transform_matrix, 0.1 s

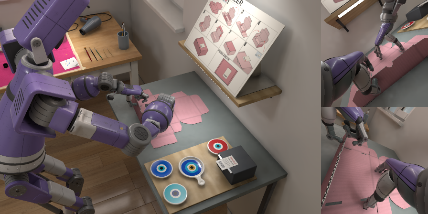R 570 -25 815, 2 1 -100, 58 82 1, 96, tips 15 -9 123, 21 103 125, 3 111 124, -12 103 122. L 485 93 842, 28 -7 -96, -93 24 -28, 14, tips 17 -26 105, 17 -67 107, 6 -43 72, -10 -41 64. Base. Camera 45 -1029 1891, 33 67 -66, 90 -44 0
right matrix: -0.818 0.576 0.016 0.570 0.576 0.818 0.006 -0.025 -0.009 0.014 -1.000 0.815; gripper: 0.096; thumb: 0.015 -0.009 0.123; index: 0.021 0.103 0.125; middle: 0.003 0.111 0.124; ring: -0.012 0.103 0.122
left matrix: -0.246 -0.929 0.276 0.485 -0.969 0.237 -0.068 0.093 -0.002 -0.284 -0.959 0.842; gripper: 0.014; thumb: 0.017 -0.026 0.105; index: 0.017 -0.067 0.107; middle: 0.006 -0.043 0.072; ring: -0.010 -0.041 0.064
base: 0.000 0.000 0.000

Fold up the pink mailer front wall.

right matrix: -0.819 0.573 0.002 0.568 0.573 0.819 -0.003 -0.026 -0.003 -0.001 -1.000 0.801; gripper: 0.086; thumb: 0.014 -0.004 0.124; middle: 0.004 0.101 0.126
left matrix: -0.246 -0.941 0.231 0.463 -0.969 0.238 -0.061 0.095 0.002 -0.239 -0.971 0.834; gripper: 0.012; thumb: 0.017 -0.027 0.106
